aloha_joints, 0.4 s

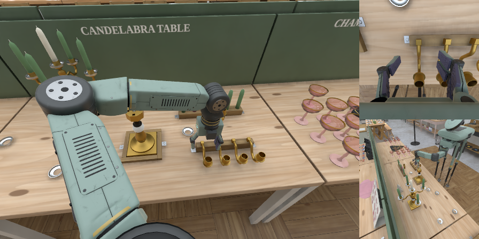R joints -20 106 96 119 81 77 -81, 568 -270 817, 4 -1 -100, -28 -96 0, 86. Torso joints 621. Base. Camera 232 -30 1353, 67 -26 -70, -36 -93 0
[-0.355, 1.849, 1.674, 2.078, 1.417, 1.341, -1.411, 0.72, 0.621, 0.000, 0.000, 0.000]

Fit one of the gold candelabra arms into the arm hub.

[-0.350, 1.821, 1.724, 2.091, 1.469, 1.306, -1.442, 0.38, 0.621, 0.000, 0.000, 0.000]
